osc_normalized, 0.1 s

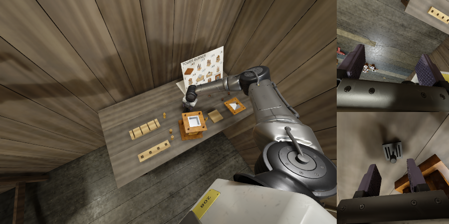R 447 -444 883, -1 1 -100, -94 -34 0, 50. L 352 380 1466, 0 0 -100, 0 -100 0, 94. Base. Head -40 63. Camera 208 -41 1646, 35 -29 -89, -65 -76 0

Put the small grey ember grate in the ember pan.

[0.006, 0.000, -0.005, -0.006, -0.008, -0.005, -0.06, 0.000, 0.000, 0.000, 0.000, 0.000, 0.000, -1.00, 0.000, 0.000, 0.000, 0.000, 0.000]
